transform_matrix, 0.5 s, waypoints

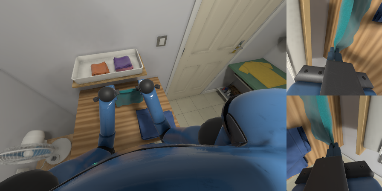R 524 -111 1072, 61 -1 -79, 79 1 61, 5. L 526 84 1072, 61 -1 -79, -79 0 -61, 5. Base. Camera 98 -16 1630, 53 -14 -84, -26 -97 0
right matrix: -0.003 0.792 0.611 0.524 1.000 0.008 -0.005 -0.111 -0.009 0.610 -0.792 1.072; gripper: 0.005
left matrix: -0.002 -0.794 0.608 0.526 -1.000 -0.005 -0.010 0.084 0.010 -0.608 -0.794 1.072; gripper: 0.005
base: 0.000 0.000 0.000

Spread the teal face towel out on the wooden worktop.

right matrix: -0.003 0.791 0.612 0.524 1.000 0.006 -0.003 -0.113 -0.006 0.612 -0.791 1.072; gripper: 0.003
left matrix: -0.001 -0.793 0.610 0.526 -1.000 -0.004 -0.008 0.083 0.009 -0.610 -0.793 1.072; gripper: 0.003
base: -0.007 0.056 0.000
